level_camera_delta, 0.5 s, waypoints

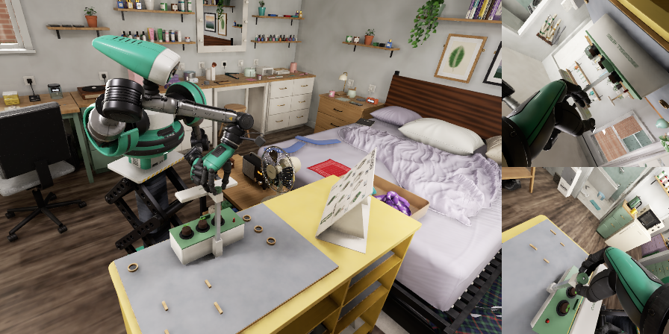R -75 493 752, 0 100 1, -74 1 -68, 24, tips 16 26 125, 24 64 126, 6 65 126, -10 43 56, -22 42 51. L -106 586 939, 86 0 -51, 51 0 86, 30, tips 15 -24 124, 23 -70 125, 6 -70 126, -10 -40 66, -21 -39 60. Base. Camera 1583, 3 48 88, 100 -6 0

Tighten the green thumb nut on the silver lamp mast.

R498501503500396498513t499495499i500509499m500507500r500496509l501496507 L500500500500500500499t500500500i500500500m500500500r500500499l500500499 B500500500
